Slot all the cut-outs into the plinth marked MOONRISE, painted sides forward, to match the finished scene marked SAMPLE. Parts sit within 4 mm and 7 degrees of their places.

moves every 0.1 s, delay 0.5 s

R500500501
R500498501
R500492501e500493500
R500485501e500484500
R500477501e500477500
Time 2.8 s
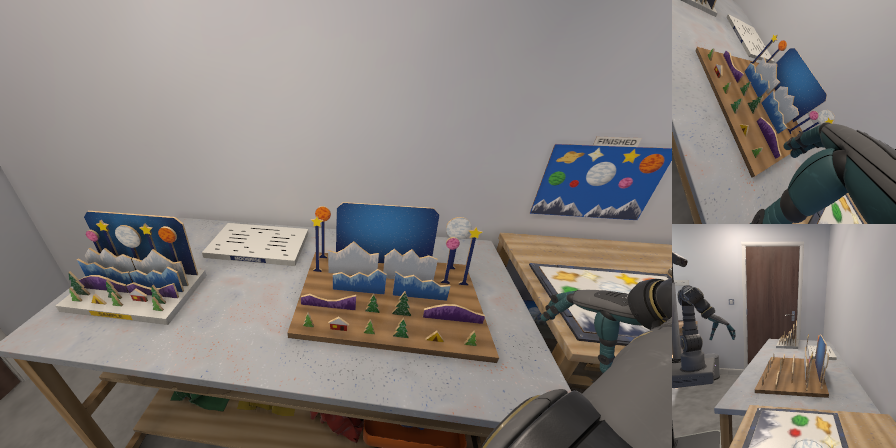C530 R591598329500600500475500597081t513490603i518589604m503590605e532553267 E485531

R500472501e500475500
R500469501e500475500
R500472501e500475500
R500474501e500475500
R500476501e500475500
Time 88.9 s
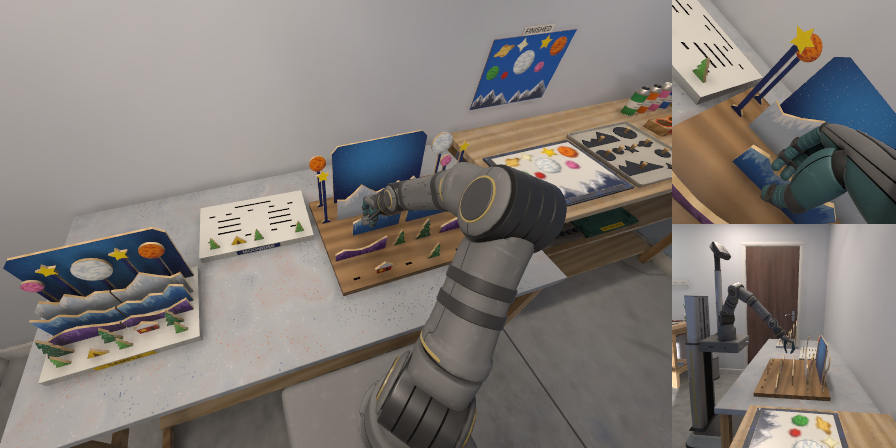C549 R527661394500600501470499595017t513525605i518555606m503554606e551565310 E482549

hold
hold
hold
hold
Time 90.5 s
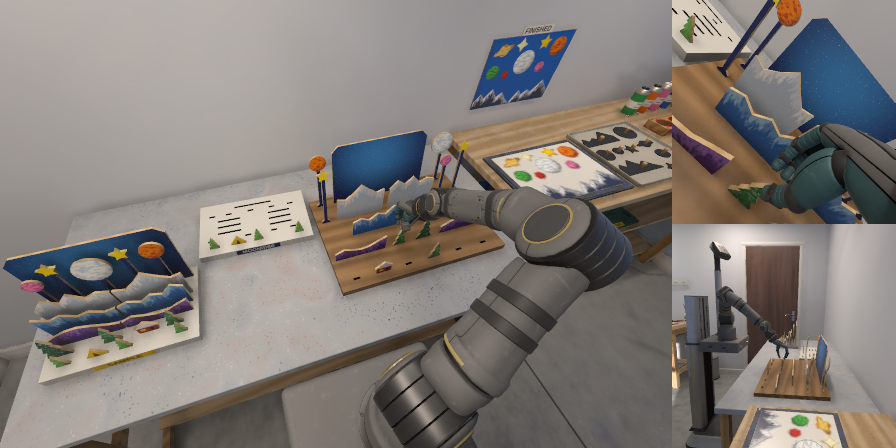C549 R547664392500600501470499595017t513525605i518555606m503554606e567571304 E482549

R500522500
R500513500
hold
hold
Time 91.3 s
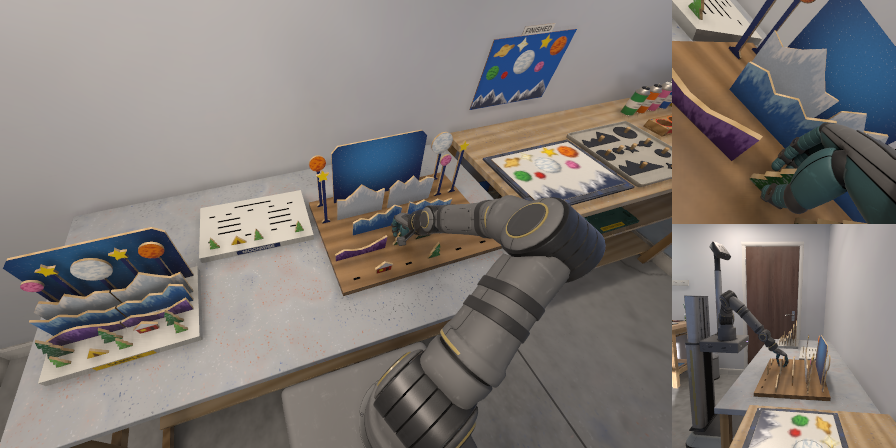C549 R547677391500600501470499595017t513525605i518555606m503554606e567577310 E482549

Rt500506500i500493500m500494500
Rt500501499i500498499m501500500
Rt501506498i500497498m501500499
Rt501509496i499496497m500499498
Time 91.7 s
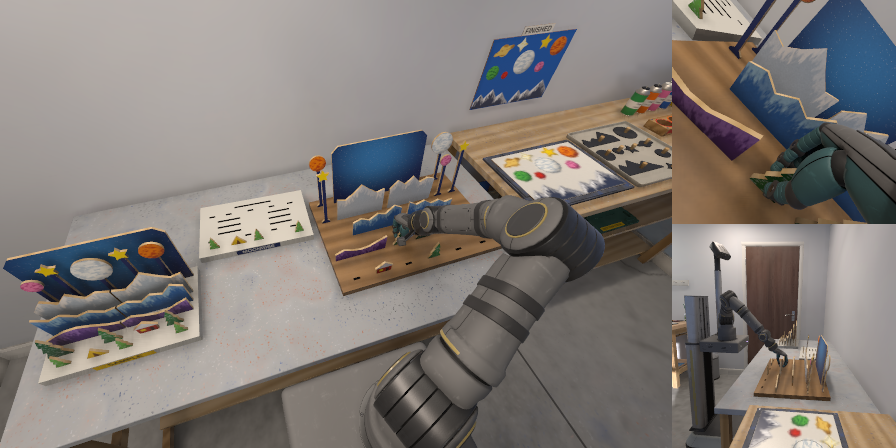C549 R547677391500600501470499595008t512529605i518550606m503550606e567577311 E482549

Rt501508497i499496498
Ri499494499m500497499
hold
Ri500494498
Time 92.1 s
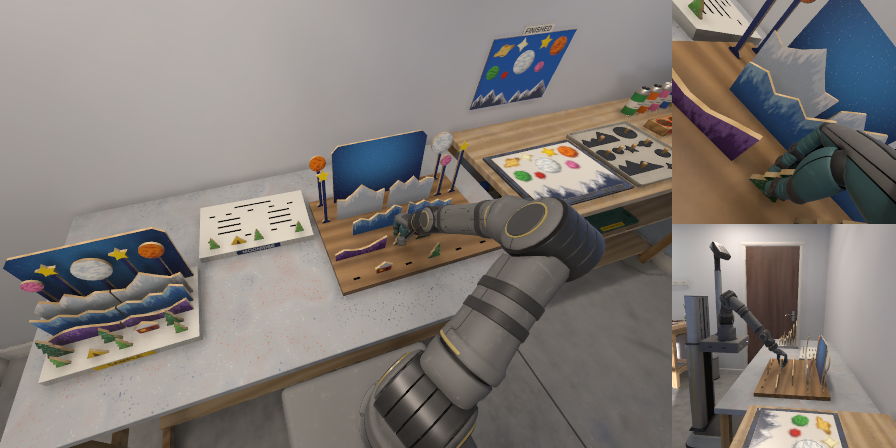C549 R547677392500600501470499595004t513530605i518546606m503547606e567577311 E482549

R500498500
R500491500
R499482500
R497470502
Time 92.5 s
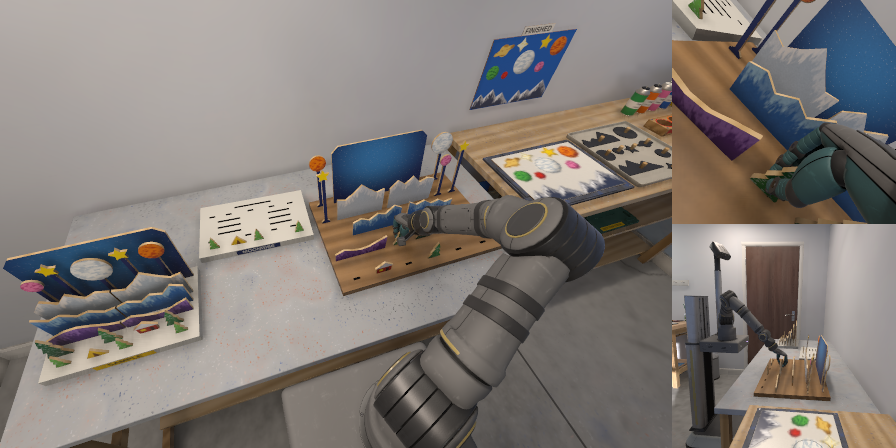C549 R547677391500600501470499595002t513532604i517546606m503547605e567577311 E482549

R491462505
R479460510
R465463514
R451472513500501500500
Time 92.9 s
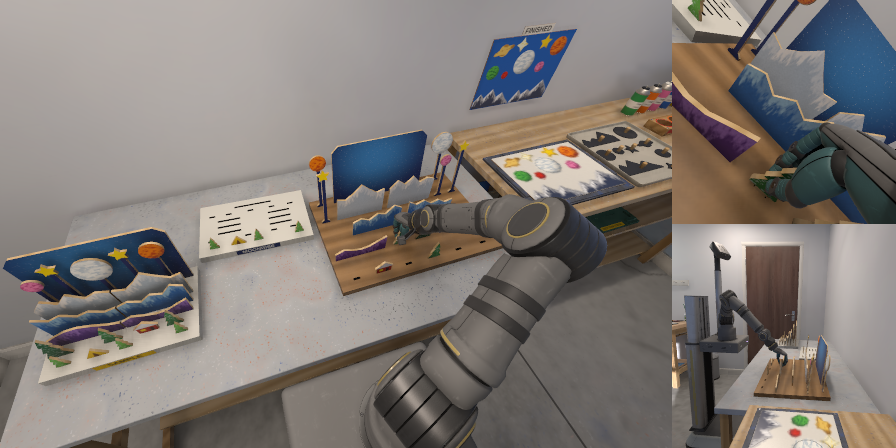C549 R547675391500600501470499595002t513532604i518546605m504547605e567577310 E482549

R443481507499502500500
R439489499
R439492493500502501500
R439493495
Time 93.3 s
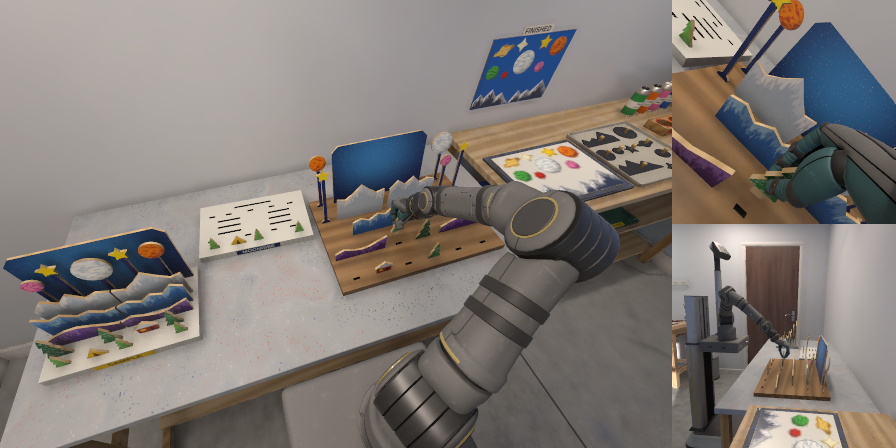C549 R542662394500600501470499595002t513532604i518546605m504547605e564570307 E482549

R438493501500502500500
R438493509
R439494515500501500500
R440496519
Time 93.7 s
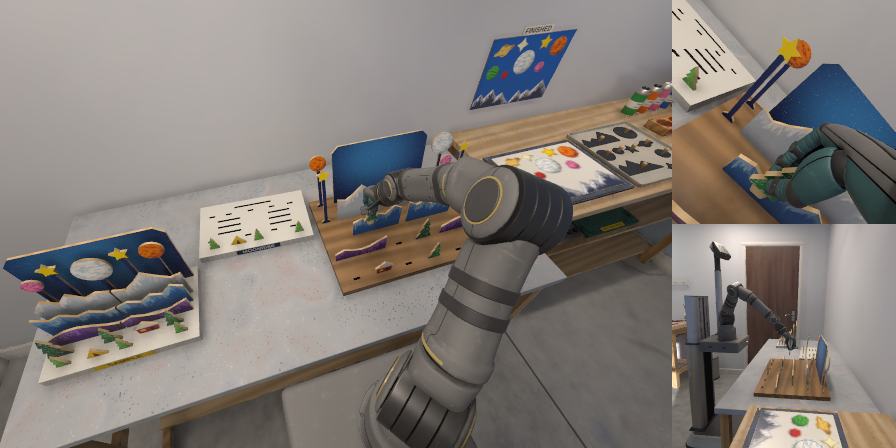C549 R521655396500600500471500596002t513532604i518546605m504547605e549563310 E482549

R441499521
R443506521
R447515520501501500500
R457529515
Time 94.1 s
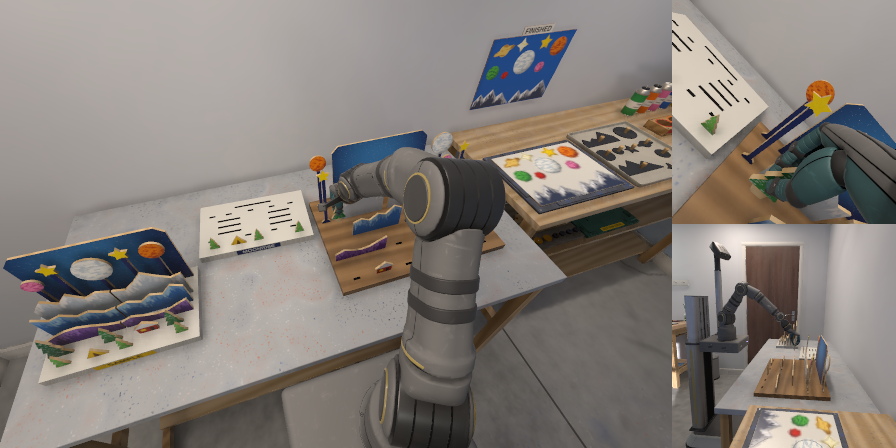C549 R498653397500600500474500596002t513532604i518546605m504547605e531560312 E482549

R469539510e475533518
R483540506e484528514
R493534503e489521510
R499520501e493512504
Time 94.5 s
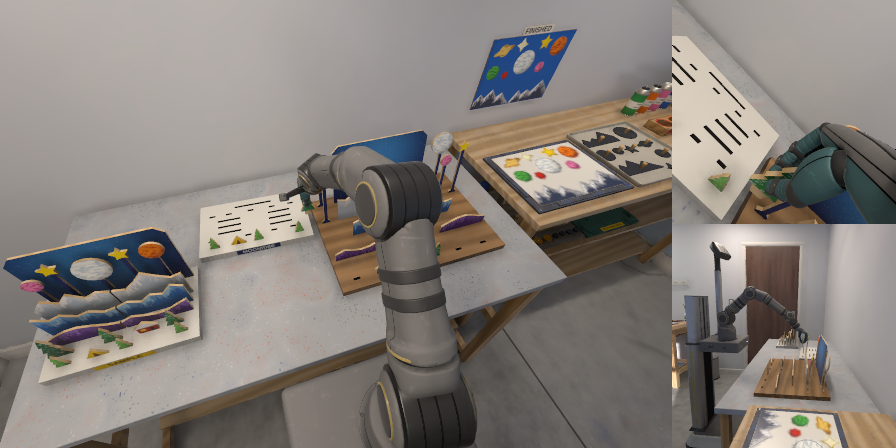C549 R476653405499600500474500597002t513532604i518546605m504547605e518566318 E482549

R501508500e497505502
Re500501500
hold
hold
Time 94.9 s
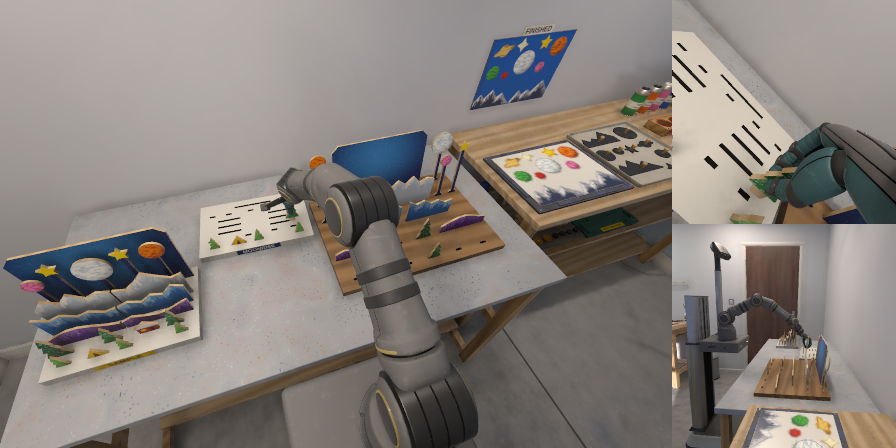C549 R465667408500600500475500597002t513532604i518546605m504547605e508578325 E482549

hold
hold
hold
hold
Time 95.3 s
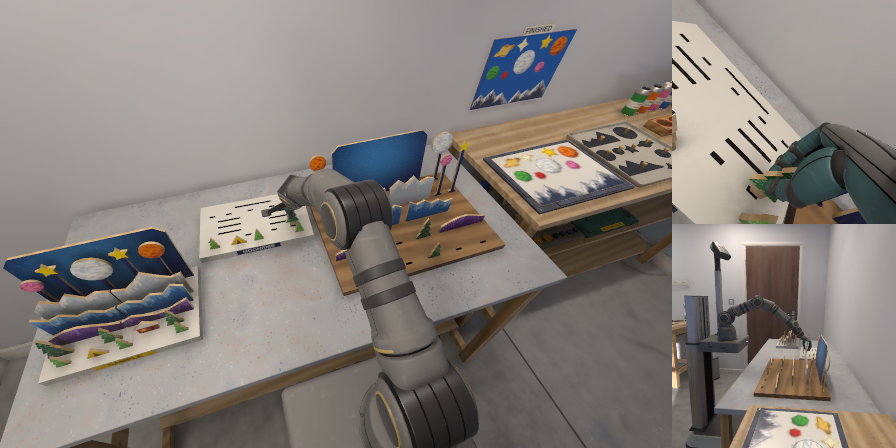C549 R465670409500600501475499597002t513532604i518546605m504547605e507581326 E482549

R501500499
hold
R501499500
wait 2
R501502500501501500500
R500504500503504500500
R500505500505505500500
R500505500
R501505500
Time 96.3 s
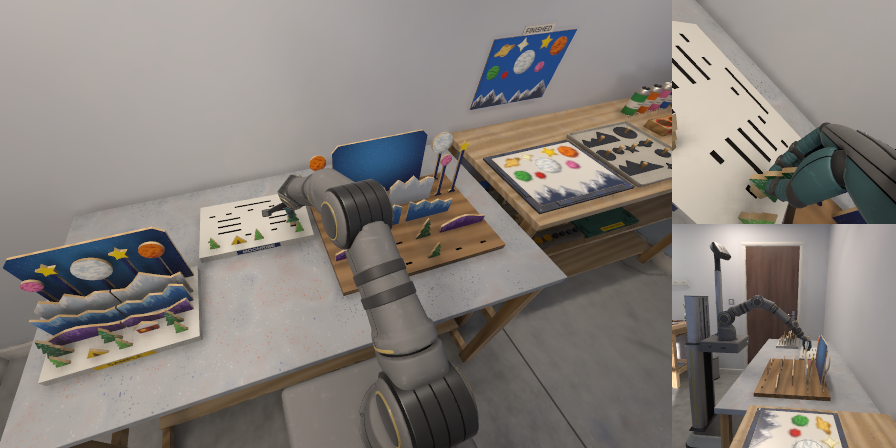C549 R466670409499600501475499597002t513532604i518546605m504547605e507581326 E482549

R501506500
R501506500
R500506500
R500506500
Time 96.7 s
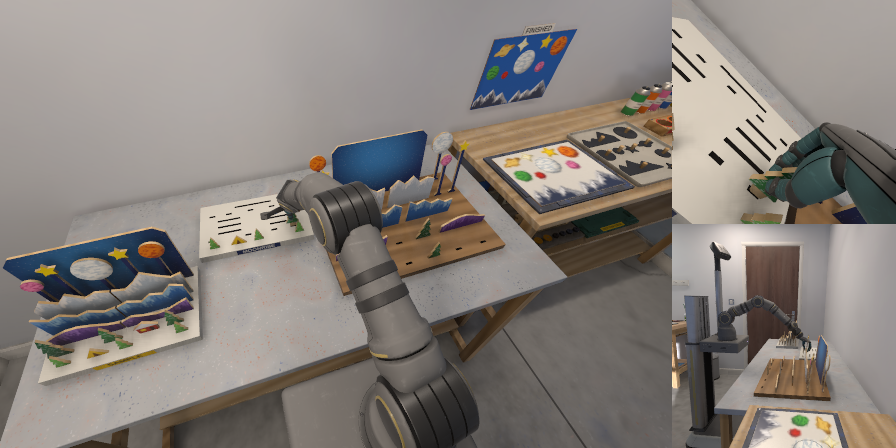C549 R465672409500600505479495598002t513532604i518546605m504547605e503581324 E482549

R500506500
hold
R501502500
hold
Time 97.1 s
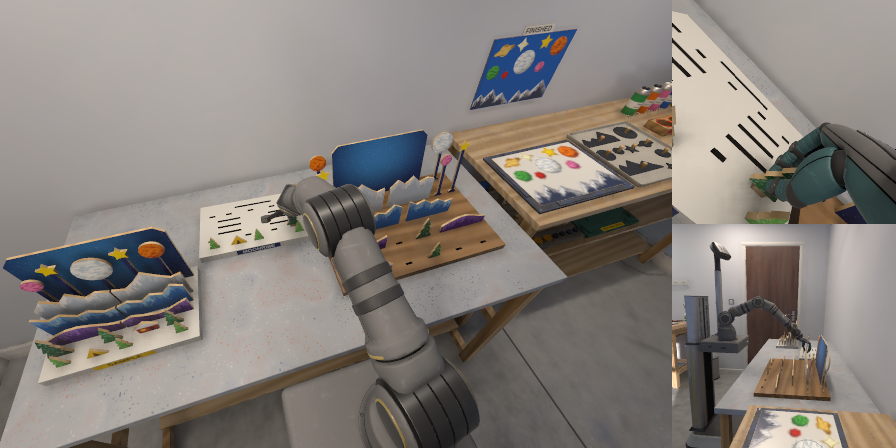C549 R466674409500600505479495598002t513532604i518546605m504547605e501582323 E482549

hold
hold
Rt501504499i500498499m500499499
Rt499500500i500499500m500499500
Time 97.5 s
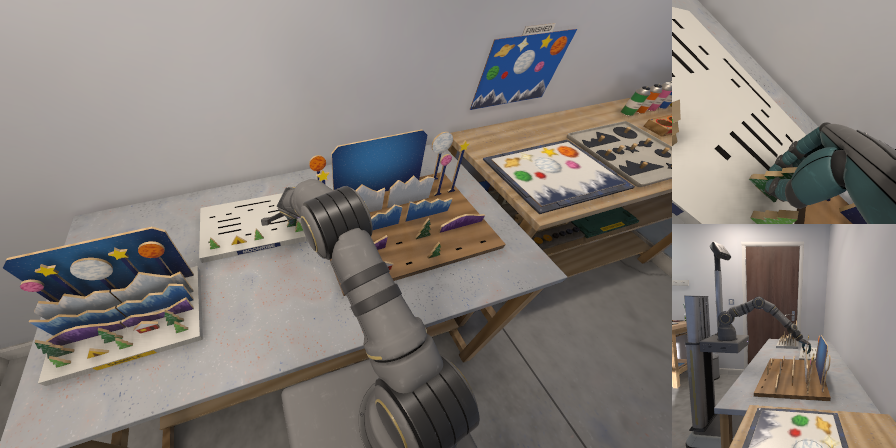C549 R465676409500600505479495598002t513532604i518546605m504547605e500583324 E482549

Rt500499500i500501500m500501500
Rt500498500i500501500m500502500
Rt500498500i500502500m500503500
Rt500497500i500503500m500503500
Rt500496500i500507500m500505500
Rt500496500
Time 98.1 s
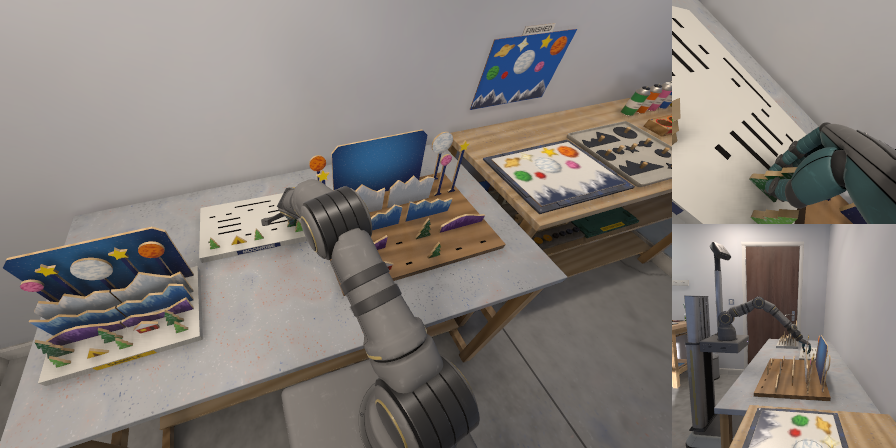C549 R465676409500600505479495598003t513531605i518546606m504547605e500583324 E482549

hold
hold
R501493500
R501481500
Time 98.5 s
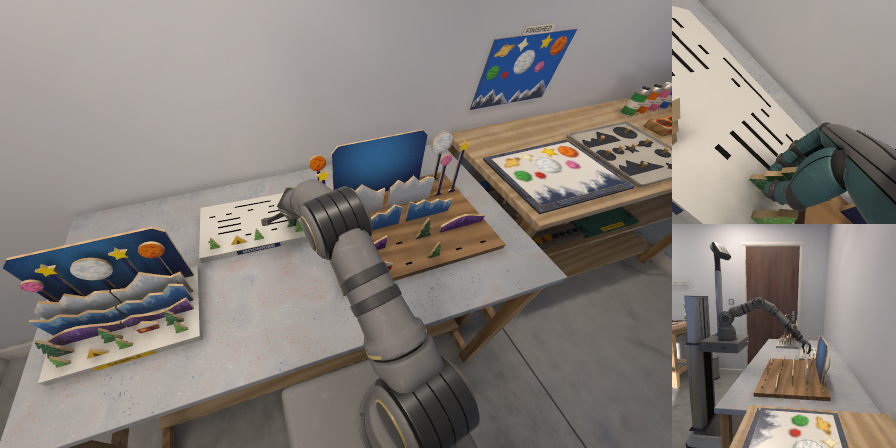C549 R465676409500600505479495598008t512528605i518548606m503550605e500583324 E482549

R501469500
R502461500
R508455499499499501500
R515449498499499503500
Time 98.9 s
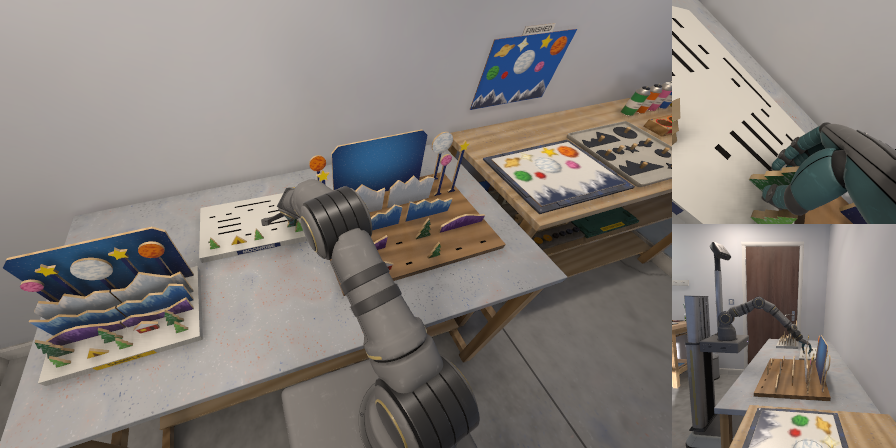C549 R465676409500600505479495598017t512525605i518554606m503554605e500583324 E482549

R524445497498499505500
R530444496498499506500
R537447496497498506500
R544452496497498507500
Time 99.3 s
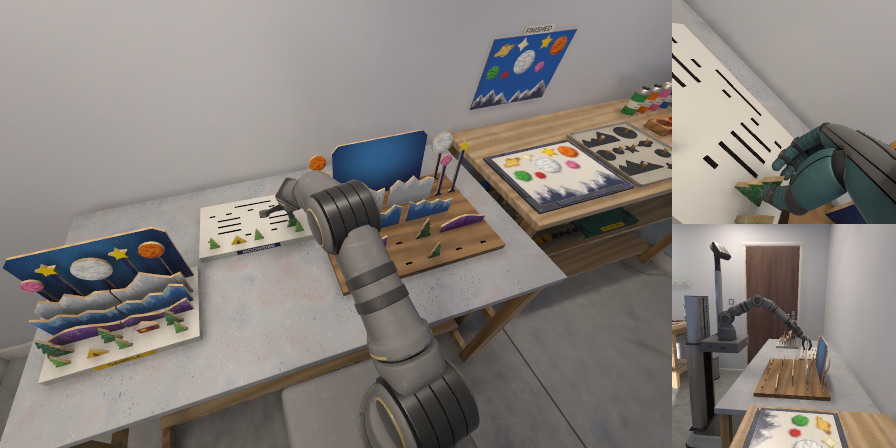C549 R466667409500600506480495598017t512525605i518554606m503554605e503578322 E482549

R552463496496498509500
R559476497495498511500
R564491497495497512500
R566502499495497512500
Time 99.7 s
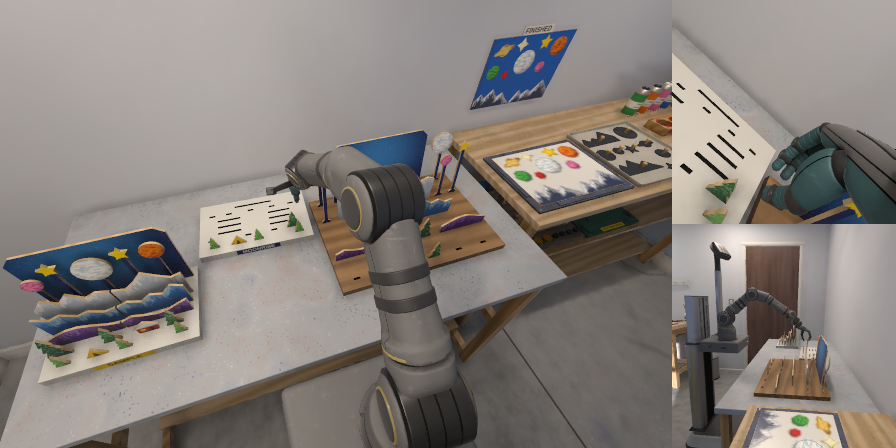C549 R473647407494600504479495598017t512525605i518554606m503554605e516567318 E482549

R566511499495497513500
R565516499495497514500e561532499
R565519498495497515500e558538498
R565520497494497516500
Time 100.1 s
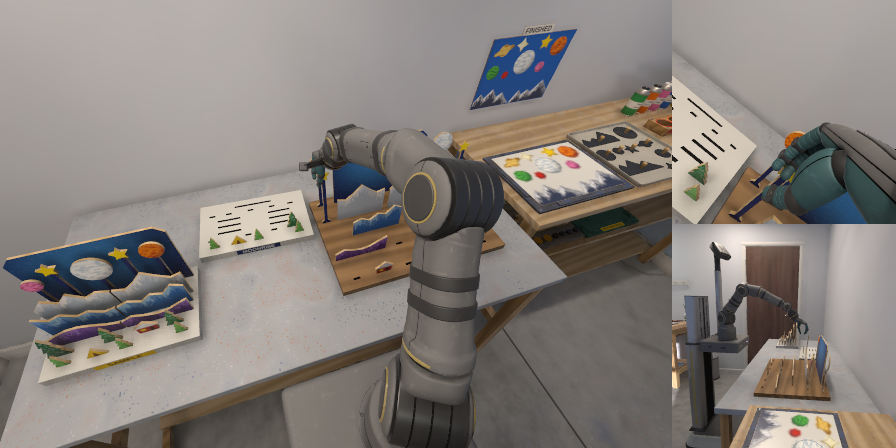C549 R491633406484599499477497597017t512525605i518554606m503554605e534561313 E482549

R563521495495497513500
R562522493497498508500
R560523492498499504500
R559525492
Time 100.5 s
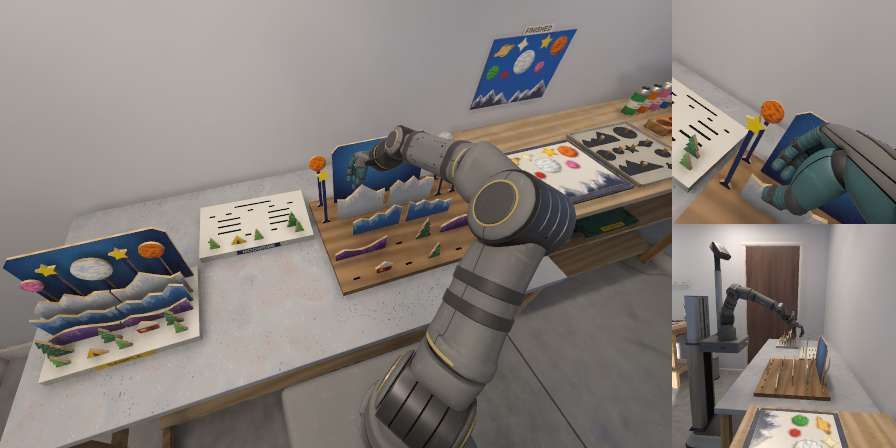C549 R514635404468594492473499596017t512525605i518554606m503554605e556568311 E482549

R557525492
R555525493
R544523494
R529519496
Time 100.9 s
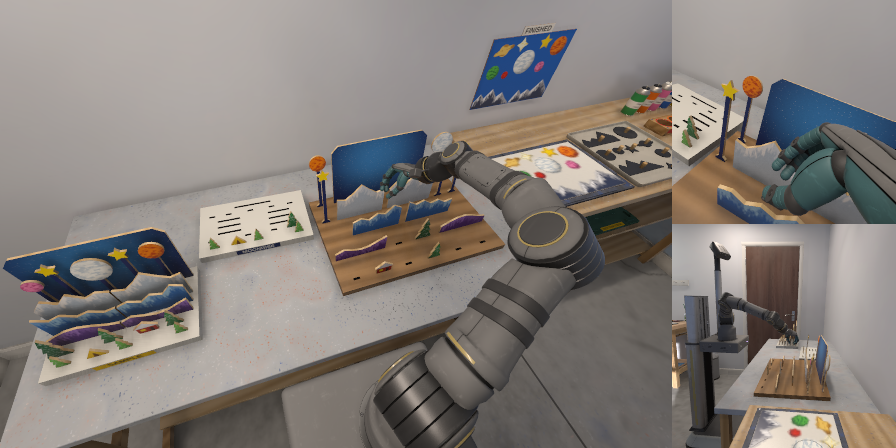C549 R537643402453587486470499595017t512525605i518554606m503554605e572582309 E482549

R514513498
hold
hold
hold
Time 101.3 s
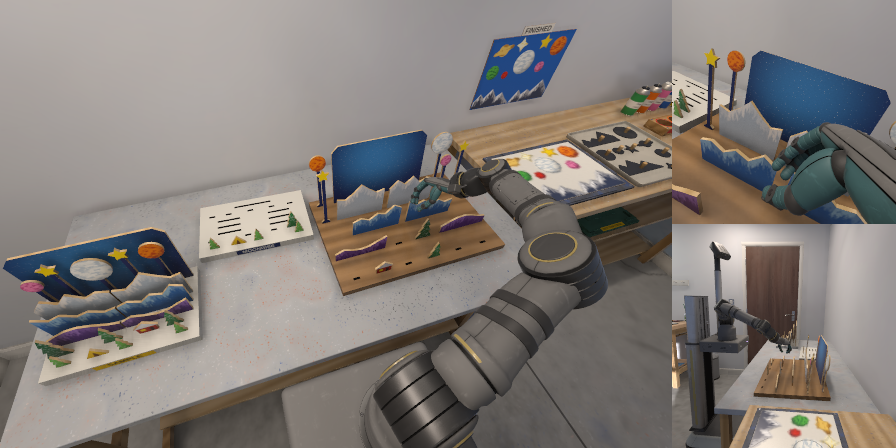C549 R559652399452586485469500595017t512525605i518554606m503554605e578592308 E482549

hold
hold
hold
R499500501
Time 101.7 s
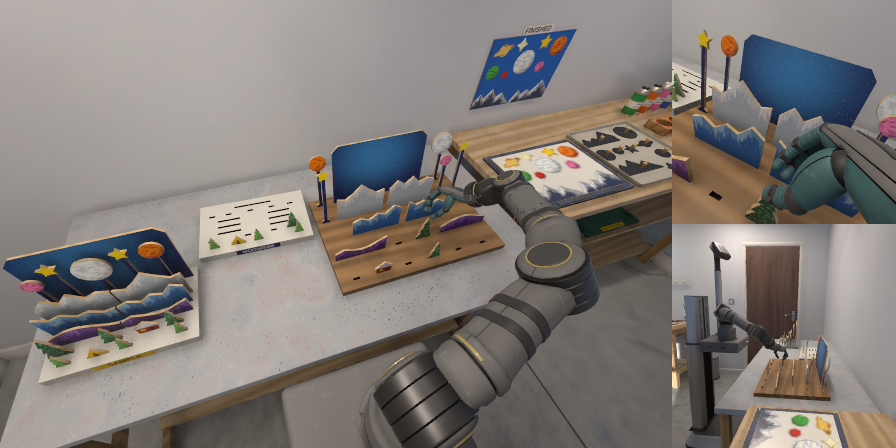C549 R567657398452586485469500595017t512525605i518554606m503554605e579597309 E482549

hold
hold
R499499500
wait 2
R499512500
R499525499
R499533499
R499531500
R499520500
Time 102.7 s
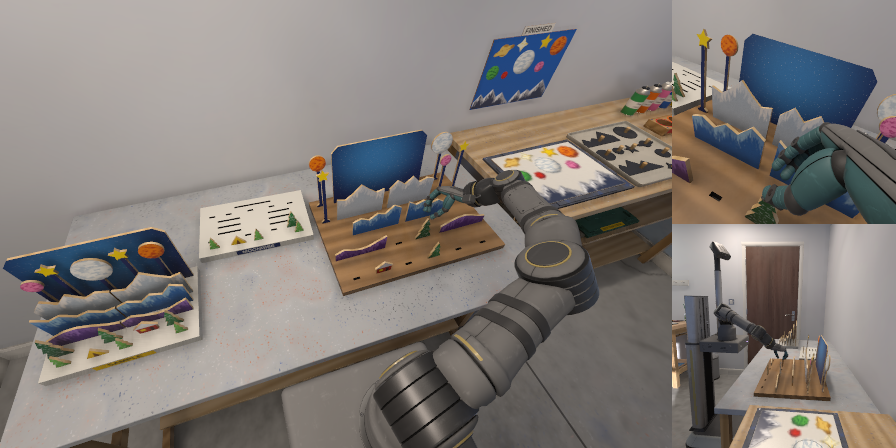C549 R567657398452586485469500595017t512525605i518554606m503554605e579597309 E482549

R500509500
hold
Rt500504500i500496500m500497500
Rt500506500i500494500m500495500
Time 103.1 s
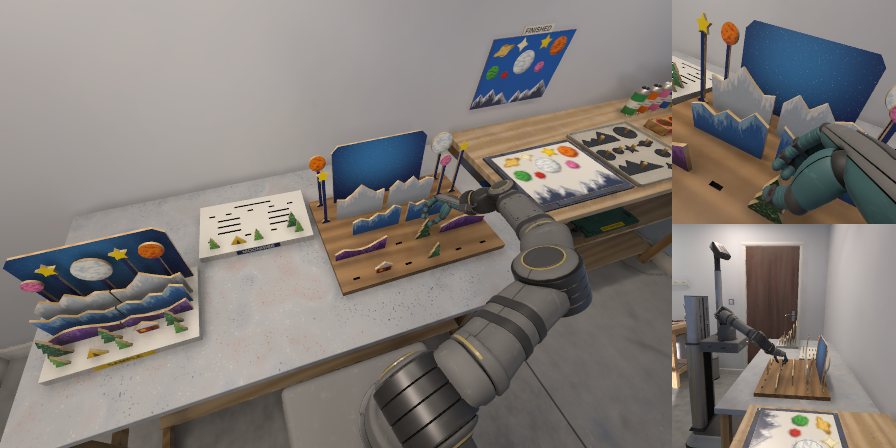C549 R566666398452586485469500595017t512525605i518554606m503554605e579600310 E482549

Rt500506500i500494500m500495500
Rt500505500i500493500m500495500
Rt500505500i500493500m500495500
Rt500505500i500494499m500495500
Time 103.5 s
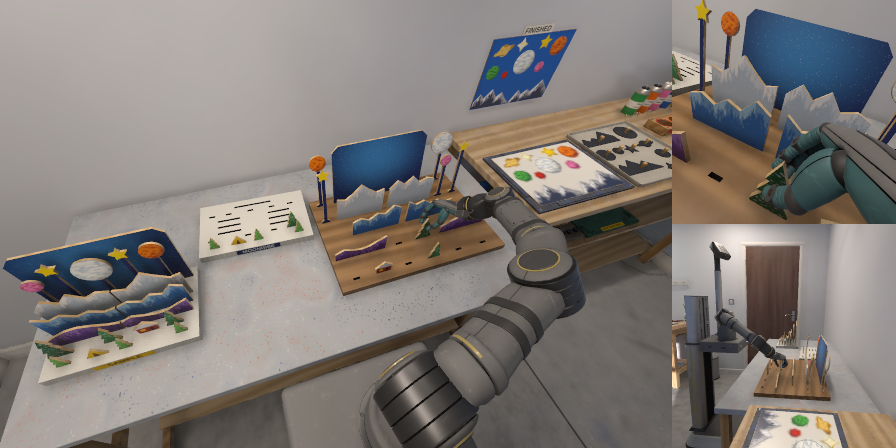C549 R566670398452586485469500595017t512525605i518554606m503554605e579603310 E482549

Rt500503499i499496499m500499500
Rt501508497i499495498m500499499
Rt501509496i499494497
Rt501509497
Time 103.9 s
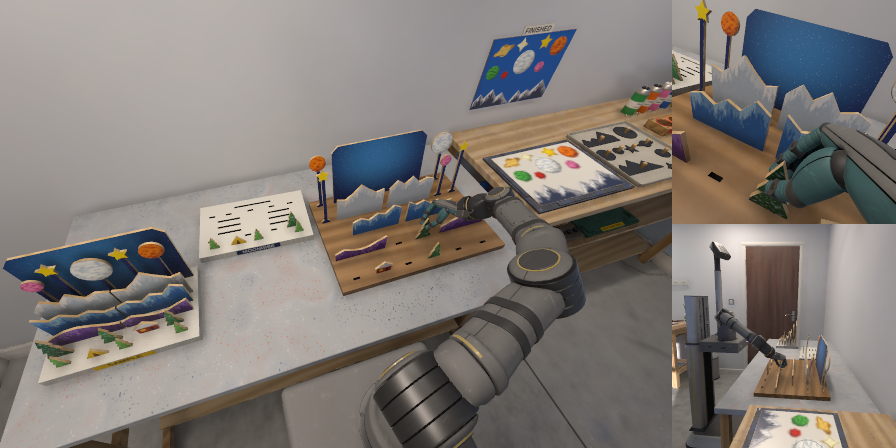C549 R566670398452586485469500595004t512531605i518547606m503548605e579603310 E482549

Rm500498499
Rt501508498
R500498501
R500491501
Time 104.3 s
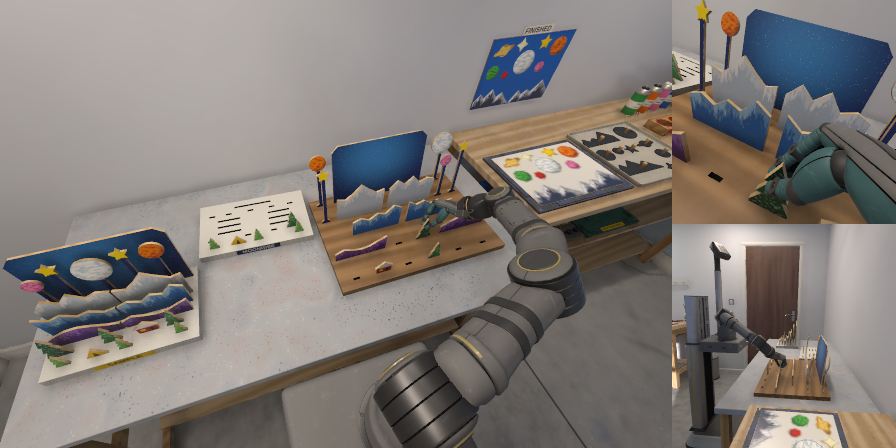C549 R566670398452586485469500595003t512531605i518545606m503547606e579603310 E482549

R498484500
R489480500501501500500
R478480499
R463478498e500476491
R450476497
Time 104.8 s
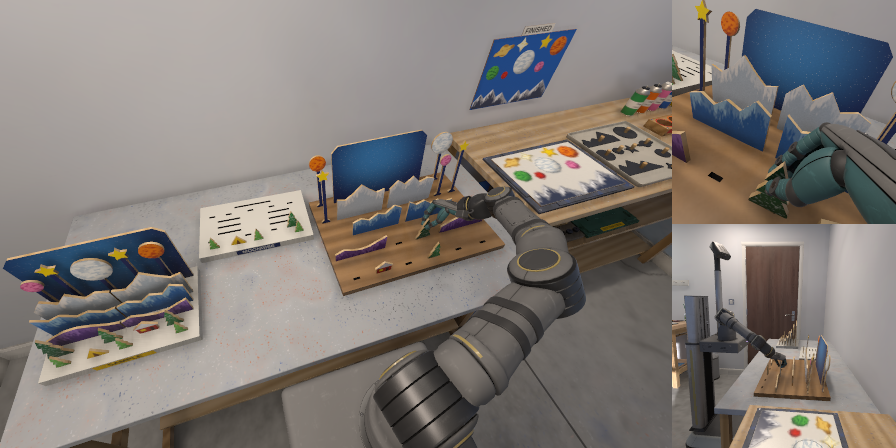C549 R566670398452586485469500595002t512531605i518545606m503547605e579603310 E482549

R442475497
R438477496
R437480495499501500500
R436483494
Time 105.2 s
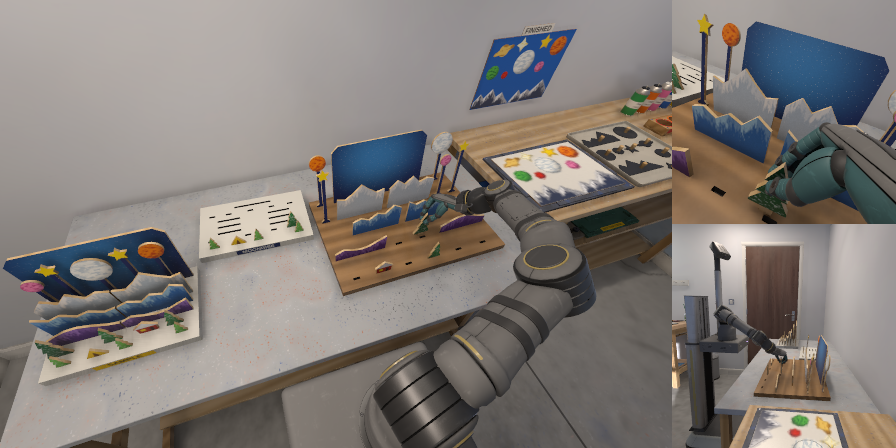C549 R563663398452587486470499595002t512531605i518545606m503547605e579598309 E482549

R436488493500501500500
R436491493
R436494493500501501500
R435496495
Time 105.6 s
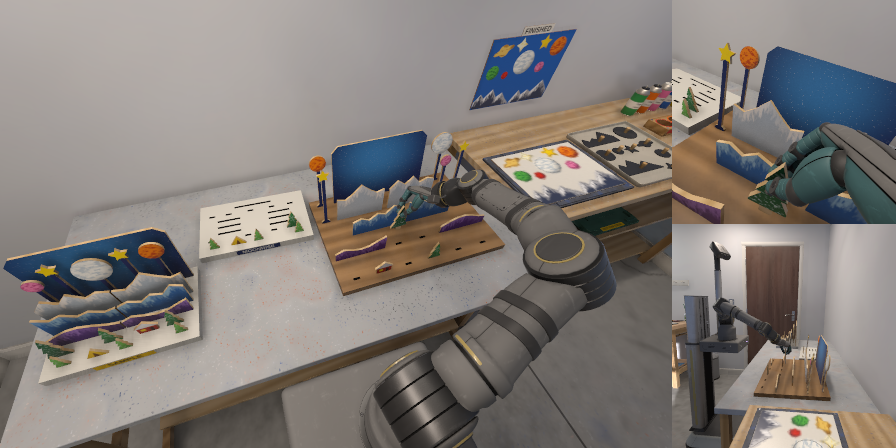C549 R543655397452587486470499595002t512531605i518545606m503547605e577587306 E482549

R435498497500501500500i500495498
R434498499500501500500
R435497502
R435496504
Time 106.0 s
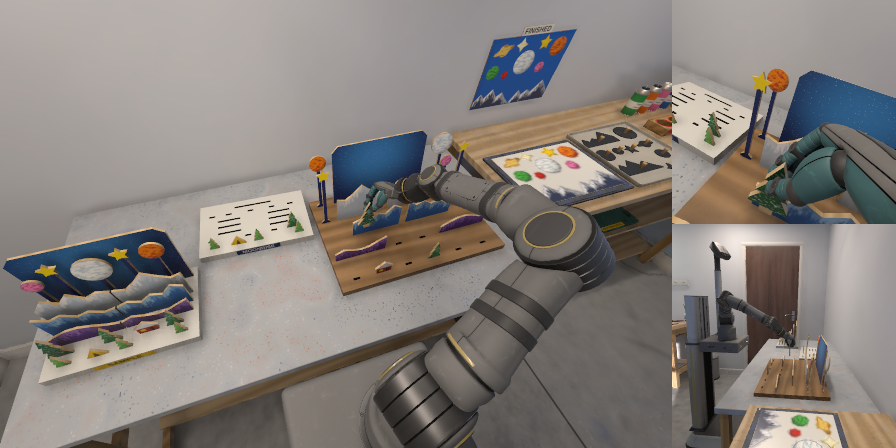C549 R519650394452587486471500596002t512531605i518545606m503547605e569577308 E482549

R435496505501501500500
R435496505
R435496506
R435497506500501500500
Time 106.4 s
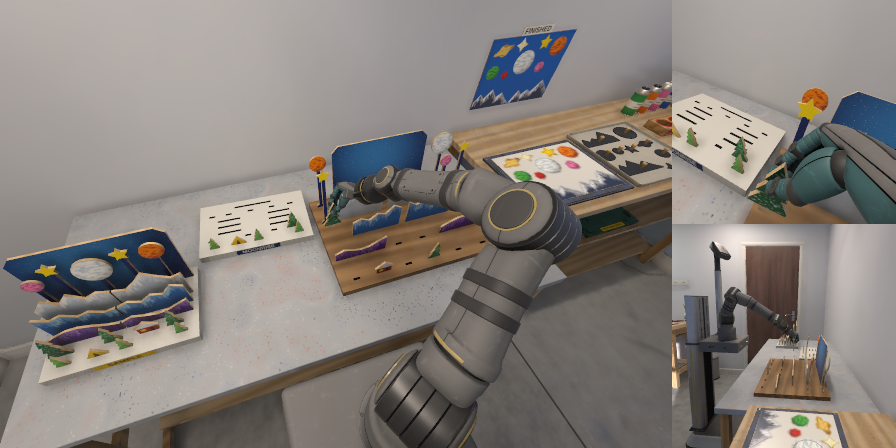C549 R495649393452587486473500596002t512532605i518546606m503547605e558572314 E482549

R434499505
R434501503m500497498
R435504500
R435508498
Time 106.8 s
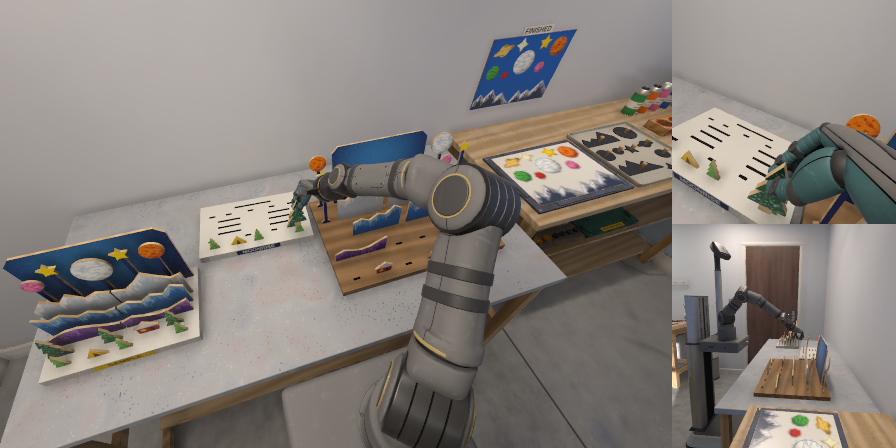C549 R470648395451586487473500596002t512532605i519546606m503547605e541570320 E482549

R436512495
R437516493
R441522491
R447527490
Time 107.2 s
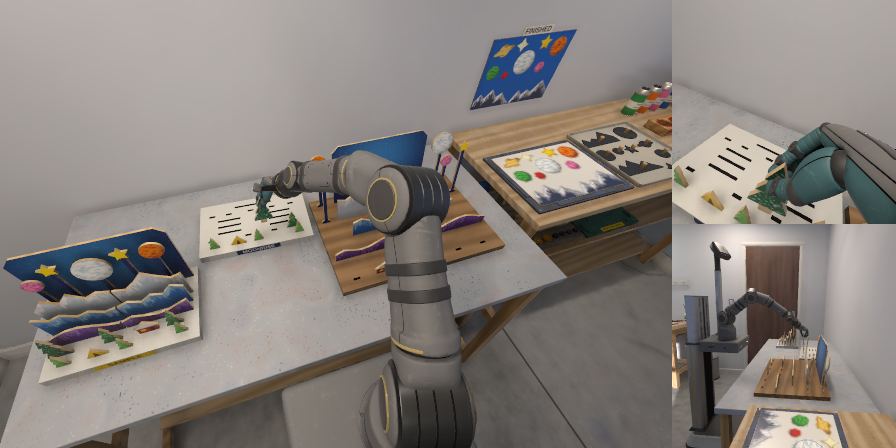C549 R446647397451586487474500597002t512532605i519546606m503547605e520572323 E482549

R463529492
R480527495
R493518499
hold
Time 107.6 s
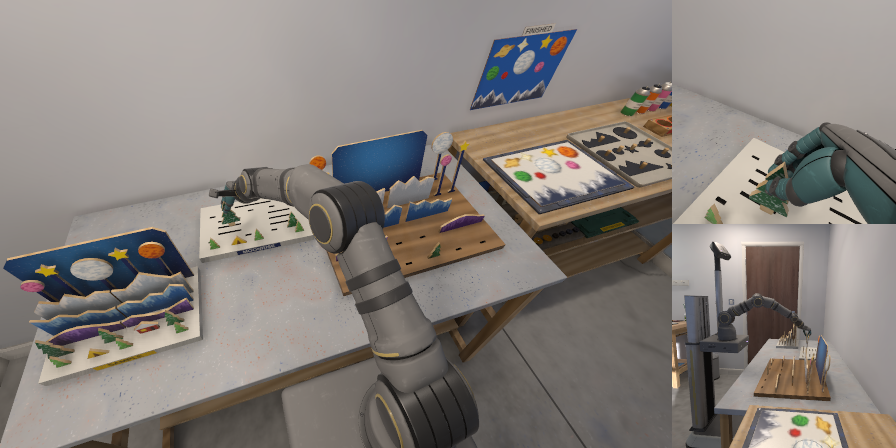C549 R422651396452586487474500597002t512532605i519546606m503547605e501581323 E482549

hold
R502499500
hold
hold
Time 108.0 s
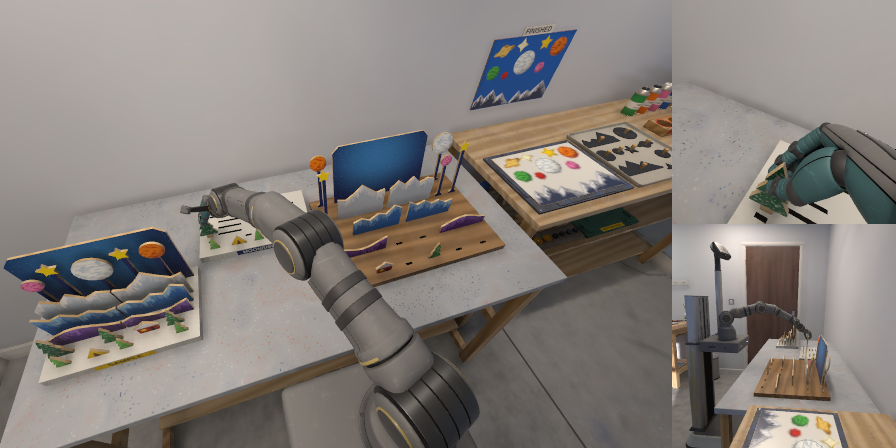C549 R406661393452587487474500597002t512532605i519546606m503547605e489594321 E482549

hold
hold
R502499500
hold
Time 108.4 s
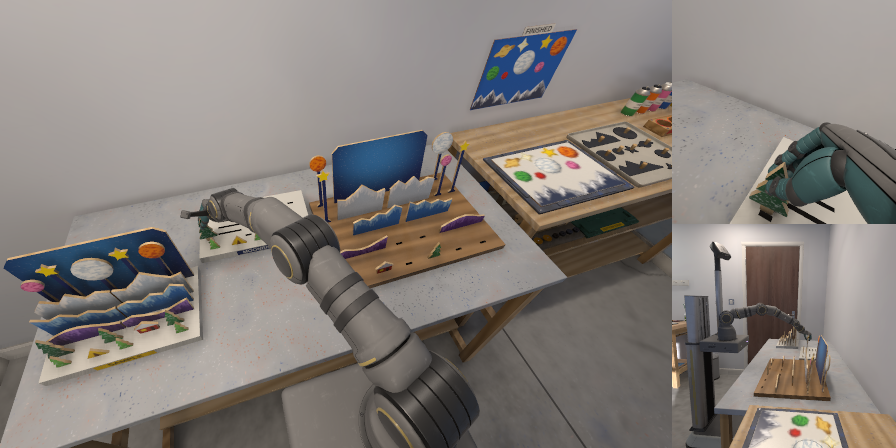C549 R406663393451587487474500597002t512532605i519546606m503547605e488596321 E482549

R502499500
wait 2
R501501501499502500500
R500503501497504498500
R500505500497505498500
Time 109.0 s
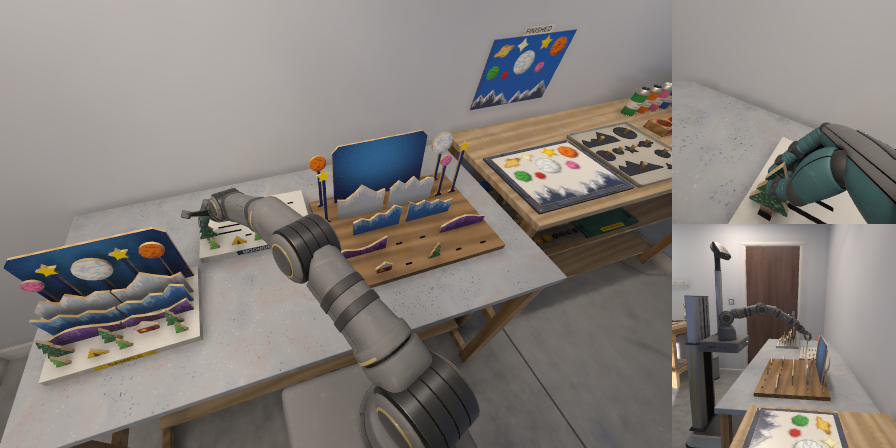C549 R406663393451587488474500597002t512532605i519546606m503547605e488595321 E482549

R500505500
R501506500
R501506501
R501506500
R501505500
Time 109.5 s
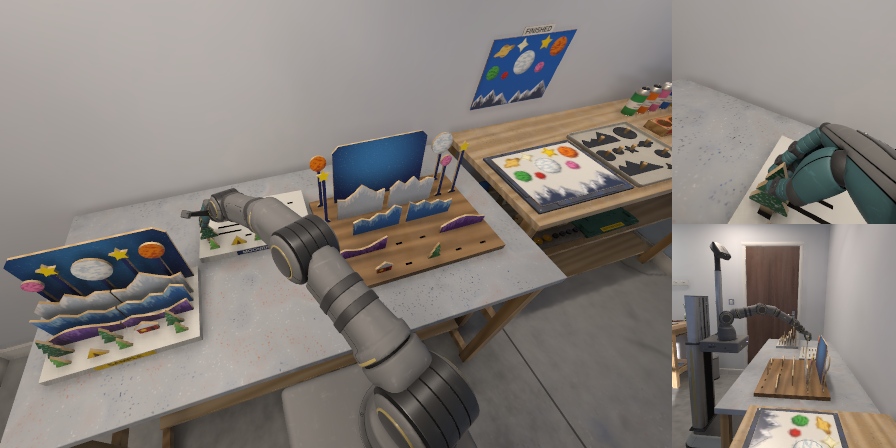C549 R406664393452587487477501597002t512532605i519546606m503547605e487596321 E482549

R501506500
R501505500
R501504500
Rt502509497
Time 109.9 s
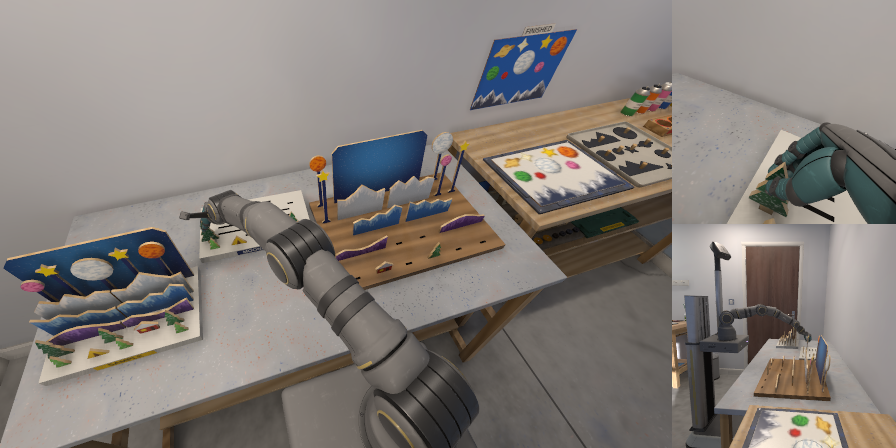C549 R406666393452587487479503598002t512532605i519546606m503547605e486598320 E482549

hold
hold
Rt501506498i499496499m500498499
Rt500502500i500499500m500499500
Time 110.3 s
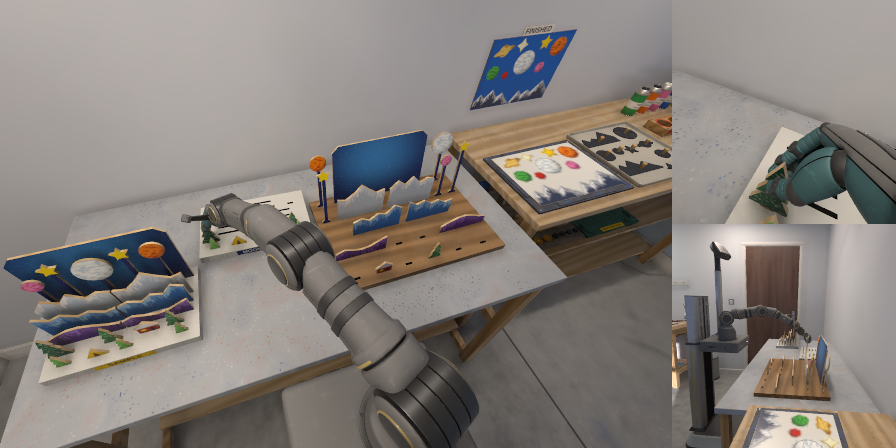C549 R406669393452587487479503598002t512532605i519546606m503547605e486599320 E482549

Rt500499500i500501500m500501500
Rt500499500m500501500
Rt500498500i500502500m500502500
Rt500497500i500503500m500503500
Rt500494500i500507500m500506500
Rm500504500
hold
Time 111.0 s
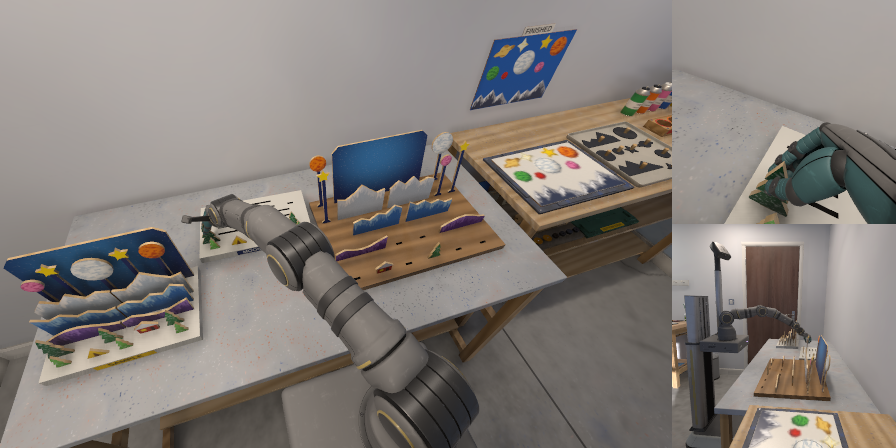C549 R406669393452587487479503598005t513530605i519547606m503548605e486599320 E482549

Ri499501499
hold
hold
R501496500
R501485500
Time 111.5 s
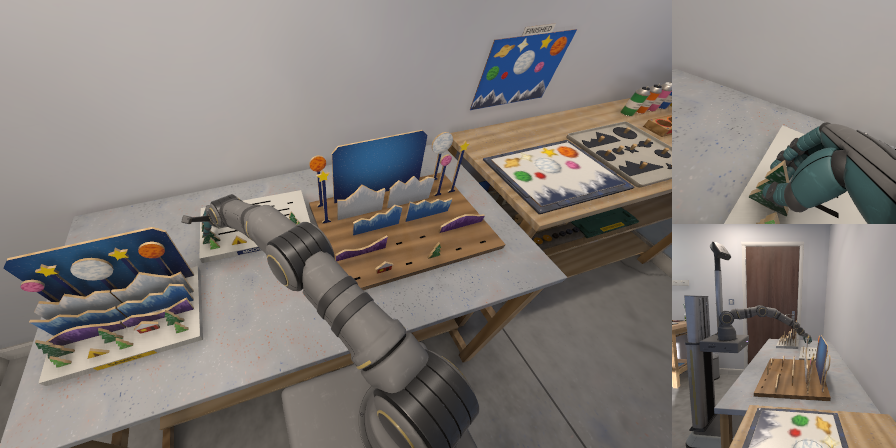C549 R406669393452587487479503598015t513525605i519553606m503553605e486599320 E482549

R501474501
R503470501
R508473501499500499500
R523479503500500498500
R539485504501500497500
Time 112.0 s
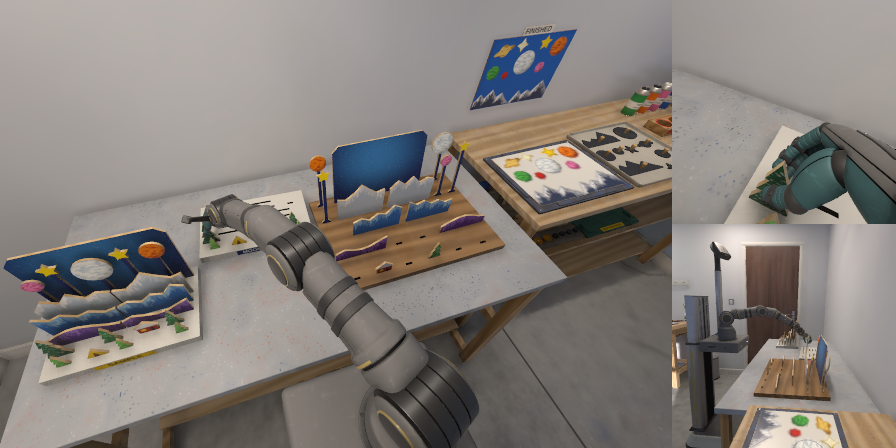C549 R406669393452587487479503598017t513524605i518554605m503554605e486599320 E482549

R553488505501499496500
R561489504501499495500
R565490502502498494500
R566492498502498494500
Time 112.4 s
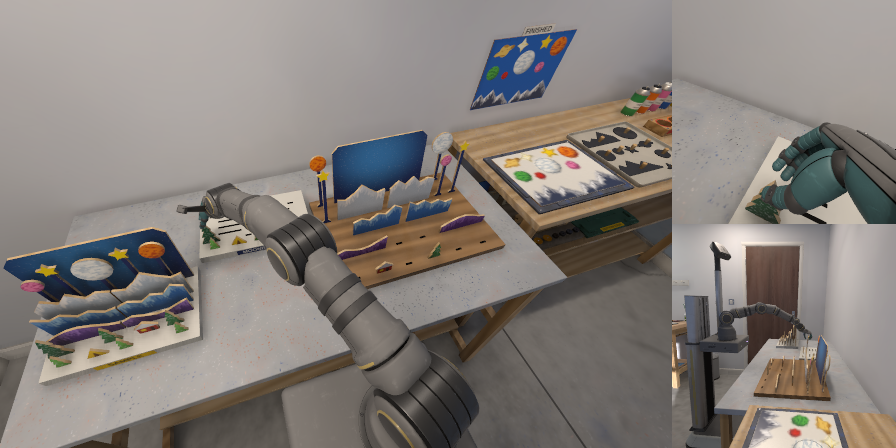C549 R407660393453587487479503598017t513524605i518554605m503554605e487593319 E482549

R566493494502498493500
R565495490502499492500
R564496486502498491500
R563498482503498490500
